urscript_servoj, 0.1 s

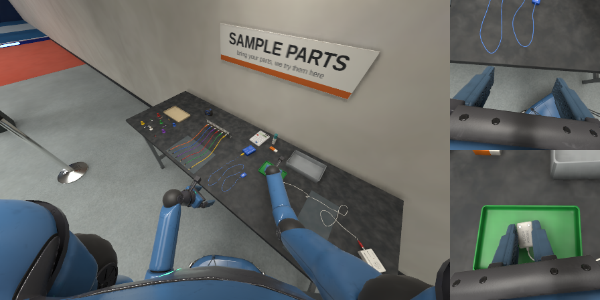R joints -3 22 58 -23 -45 -143, 689 -250 824, 59 -25 -77, -39 -92 0, 25. L joints 4 -18 125 25 -79 138, 420 143 934, 47 -39 -79, -65 -76 0, 93. Torso joints 745. Base. Camera 107 9 1668, 65 7 -76, 11 -99 0
servoj([-0.0458, 0.3892, 1.0064, -0.4031, -0.7906, -2.4999]) # right
rq_move(188) # right
servoj([0.0646, -0.3164, 2.1887, 0.4446, -1.3854, 2.4027]) # left
rq_move(2) # left
set_torso([0.745])
set_base([0.000, 0.000, 0.0000])

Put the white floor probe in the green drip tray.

servoj([-0.0435, 0.3901, 1.0044, -0.4011, -0.7890, -2.5026]) # right
rq_move(137) # right
set_base([0.000, 0.000, -0.0001])
